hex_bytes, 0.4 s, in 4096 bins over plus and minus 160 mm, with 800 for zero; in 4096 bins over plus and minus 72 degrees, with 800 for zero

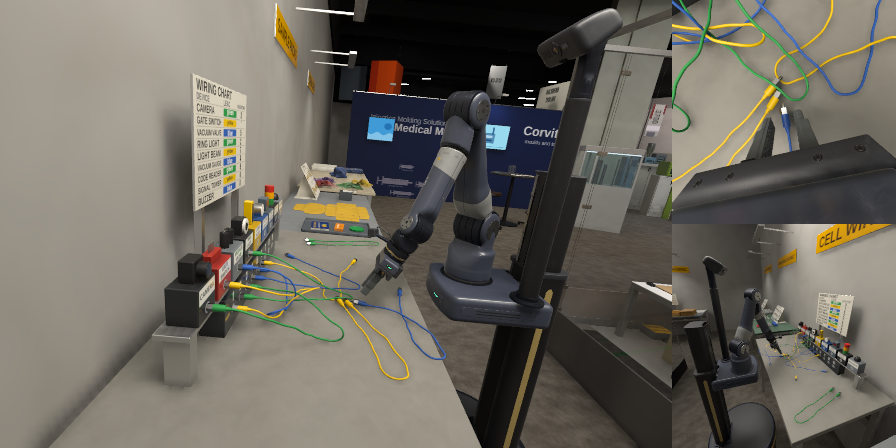R 124 414 881, -50 86 8, 15 -1 99, 30. Base. Camera 474, 2 26 97, 100 -9 0

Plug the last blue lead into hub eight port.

7517DD9257B77FE88AC96800800800
